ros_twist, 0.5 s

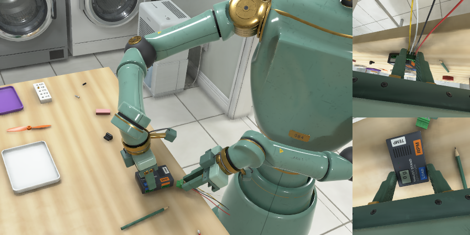R 450 -351 836, -18 19 -96, 71 71 0, 59. L 413 -246 825, 15 -65 -75, 97 24 -1, 19. Camera 1184 -91 1658, -76 -21 -62, -35 93 12

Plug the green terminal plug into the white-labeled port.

right_twist: {linear: {x: 0.001, y: -0.003, z: -0.002}, angular: {x: 0.00, y: 0.00, z: -0.66}}
right_gripper: {position: 0.046}
left_twist: {linear: {x: -0.006, y: -0.012, z: -0.002}, angular: {x: 0.01, y: 0.00, z: 0.08}}
left_gripper: {position: 0.000}
